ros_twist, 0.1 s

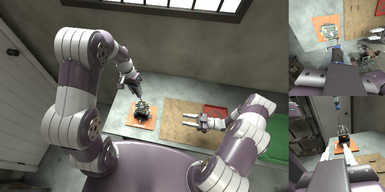R 373 -152 980, 0 100 -8, 100 0 1, 40. L 407 139 1131, -9 -28 -96, -28 -92 29, 31. Base. Camera 12 14 1718, 54 11 -84, 21 -98 0

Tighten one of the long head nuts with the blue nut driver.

right_twist: {linear: {x: 0.000, y: 0.000, z: 0.000}, angular: {x: 0.00, y: 0.00, z: 0.00}}
right_gripper: {position: 0.040}
left_twist: {linear: {x: -0.019, y: -0.044, z: 0.012}, angular: {x: 0.30, y: -0.01, z: 0.25}}
left_gripper: {position: 0.000}
cmd_vel: {linear: {x: 0.000, y: 0.000}, angular: {z: 0.00}}
